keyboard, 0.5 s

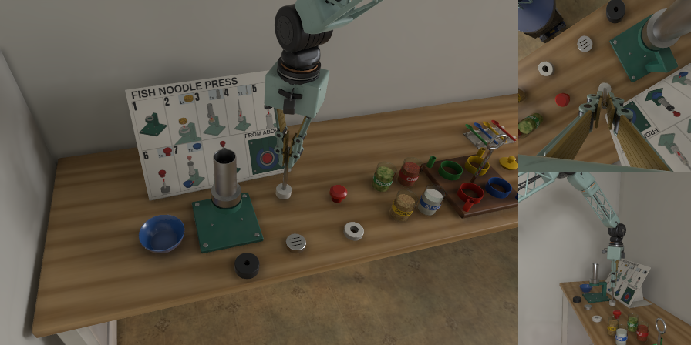R 95 644 707, 0 100 0, -92 0 39, 10. Camera 802, 2 70 71, 100 -3 0

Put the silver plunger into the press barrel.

> a17 r124 s11 q32 x10
